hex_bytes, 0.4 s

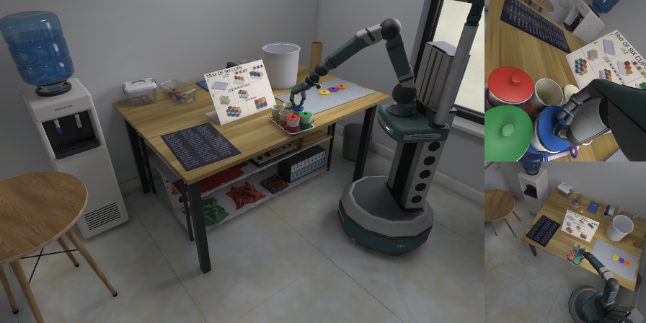R 281 814 1743, 0 100 0, -98 0 21, 8, tips 15 35 124, 21 58 125, 4 58 125. Base. Camera 1678, -2 56 83, 100 4 0

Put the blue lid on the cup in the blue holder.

8037F9869800800800E5F7F476182980086381B7FC847812800800800
